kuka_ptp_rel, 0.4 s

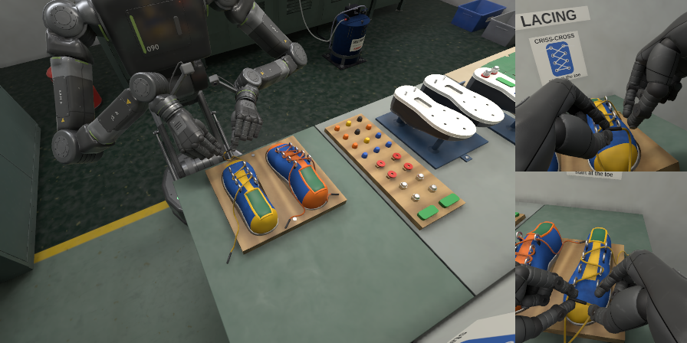R joints 46 24 -51 126 17 -86 86, 463 5 106, 18 54 -82, 98 -18 10, 3, tips 15 34 124, 16 60 125, 6 44 74, -10 40 66, -21 39 59. L joints 26 42 -48 129 -14 -40 81, 465 50 96, 51 -57 -64, -77 2 -64, 0, tips 15 -38 124, 17 -53 125, 6 -44 65, -10 -42 58, -22 -41 53. Torso joints 238. Base. Camera 927 -89 604, -56 24 -80, 45 89 -4

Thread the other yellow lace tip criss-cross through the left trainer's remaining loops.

R: PTP_REL {A1 -0.98, A2 -1.85, A3 -1.32, A4 -2.18, A5 -2.35, A6 1.73, A7 0.55}
